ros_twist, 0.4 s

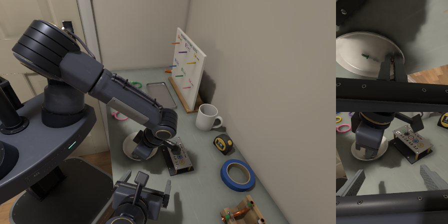R 515 56 82, -22 81 -54, 96 26 0, 110. L 411 148 19, -41 -4 -91, 10 -99 0, 6. Camera 645 -166 591, -29 68 -67, 88 47 9

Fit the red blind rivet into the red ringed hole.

right_twist: {linear: {x: 0.000, y: 0.000, z: 0.000}, angular: {x: 0.00, y: 0.00, z: 0.00}}
right_gripper: {position: 0.110}
left_twist: {linear: {x: 0.001, y: 0.000, z: 0.001}, angular: {x: 0.01, y: -0.01, z: -0.01}}
left_gripper: {position: 0.003}
